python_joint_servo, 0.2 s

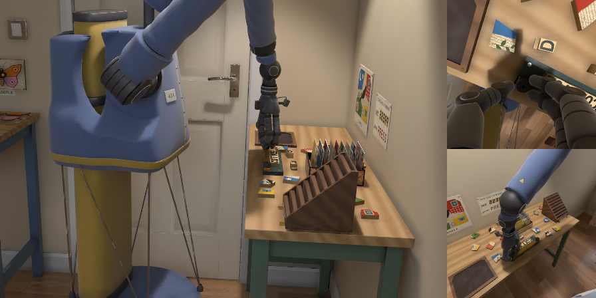R joints 138 5 -123 131 -40 20 -93, 481 72 872, 0 0 -100, 56 -83 0, 25, tips 0 -25 177, 15 23 178, -15 23 178. Torso joints 511. Base. Camera 824 -1874 1414, -24 93 -28, 97 26 3
arm.servo_j([2.410, 0.084, -2.152, 2.294, -0.689, 0.354, -1.622])
arm.gripper.move(0.025)
arm.move_thumb(0.000, -0.025, 0.177)
arm.move_index(0.015, 0.023, 0.178)
arm.move_middle(-0.015, 0.023, 0.178)
torso.move(0.511)
base.move(0.000, 0.000, 0.000)

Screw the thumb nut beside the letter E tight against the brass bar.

arm.servo_j([2.427, 0.074, -2.172, 2.297, -0.660, 0.353, -2.040])
arm.move_thumb(0.000, -0.024, 0.177)
